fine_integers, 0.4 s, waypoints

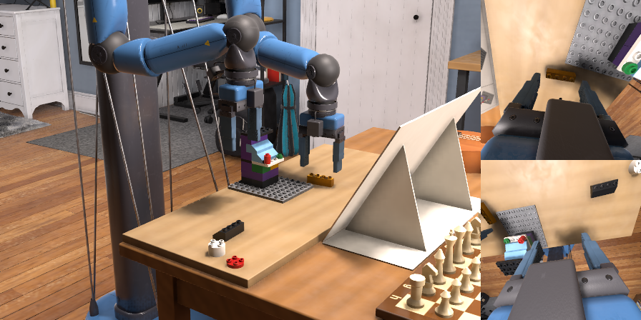R 370 -133 174, -1 0 -100, 2 -100 0, 76. L 430 92 71, 0 0 -100, -99 -10 0, 76. Base. Camera 1198 -1174 561, -59 74 -31, 78 62 -1
37042,-13323,17358,-31370,-248,150,7604,42995,9210,7095,-23293,21048,76,7553,0,0,0

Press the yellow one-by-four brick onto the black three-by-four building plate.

43247,-25421,8693,-31405,-688,-5,7604,43015,9220,7069,-23296,21050,79,7553,4,4,-3
